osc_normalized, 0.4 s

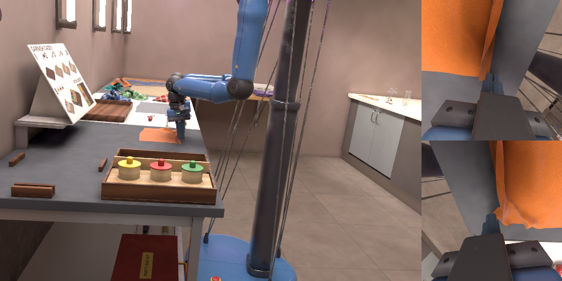R 321 -153 880, -20 -4 -98, 97 16 -20, 0. L 302 34 883, -20 -3 -98, -97 -17 20, 4. Base. Camera 124 1554 1286, 3 -97 -26, -99 -6 10

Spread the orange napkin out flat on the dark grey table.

[0.000, 0.000, 0.000, -0.001, 0.004, 0.000, 0.98, -0.002, -0.005, -0.001, -0.005, 0.014, 0.000, 0.96, 0.000, 0.000, 0.000]
